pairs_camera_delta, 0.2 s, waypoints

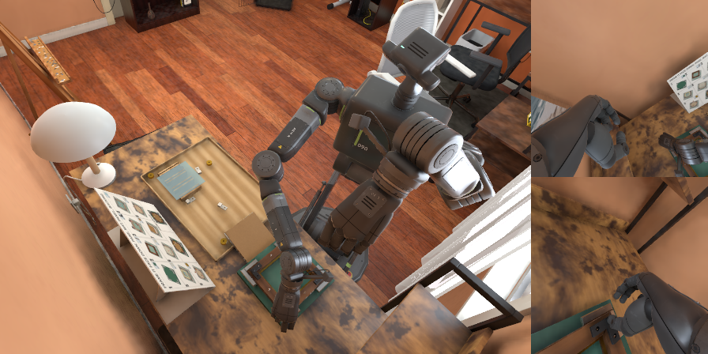R 69 441 1020, -8 59 80, -16 79 -59, 30, tips 15 24 125, 23 69 125, 6 69 126, -10 40 66, -22 39 60. L 131 107 586, -8 59 80, 75 -50 44, 6, tips 17 -32 106, 18 -62 108, 6 -43 74, -10 -41 66, -22 -39 59. Base. Camera 1145, 8 -59 -81

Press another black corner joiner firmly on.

R: position x=-2 y=+6 z=+11 rotation rx=-0.1 ry=+0.0 rz=+0.0 grip=-1 thumb thumb_x=+1 thumb_y=+1 thumb_z=+0 index index_x=+0 index_y=+0 index_z=+0 middle middle_x=+1 middle_y=+0 middle_z=-1 ring ring_x=+0 ring_y=+0 ring_z=+0 little little_x=+0 little_y=+0 little_z=+0 | L: position x=+0 y=-1 z=+1 rotation rx=+0.0 ry=+0.0 rz=+0.0 grip=-1 thumb thumb_x=+0 thumb_y=+0 thumb_z=+1 index index_x=+0 index_y=+0 index_z=+0 middle middle_x=+0 middle_y=+0 middle_z=+0 ring ring_x=+0 ring_y=+0 ring_z=+0 little little_x=+0 little_y=+0 little_z=+0 | base forward=+0 left=+0 turn_left=+0.0
